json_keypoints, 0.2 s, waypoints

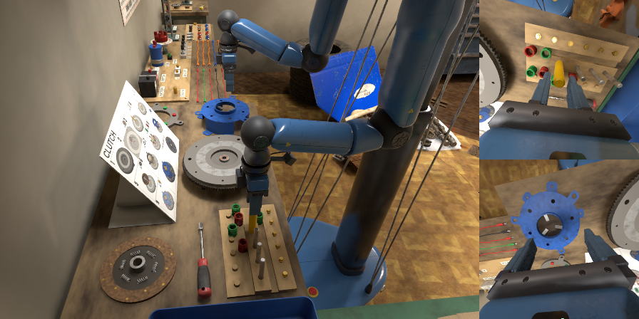R 394 -342 200, 0 0 -100, 0 100 0, 94. L 374 238 129, 0 0 -100, -3 100 0, 34. Base. Camera 478 809 742, -9 -78 -63, -99 10 1
{"right": {"points": [394.3, -342.2, 320.0, 394.2, -399.2, 200.0, 394.2, -285.2, 200.0]}, "left": {"points": [374.5, 237.5, 248.8, 373.6, 264.8, 128.8, 375.3, 210.8, 128.7]}, "base": [0.0, 0.0, 0.000]}

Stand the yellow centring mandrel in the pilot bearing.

{"right": {"points": [394.1, -342.1, 320.1, 394.1, -399.1, 200.1, 394.1, -285.1, 200.1]}, "left": {"points": [374.4, 237.5, 237.5, 373.7, 264.8, 117.6, 375.4, 210.8, 117.5]}, "base": [-0.2, 0.0, 0.000]}
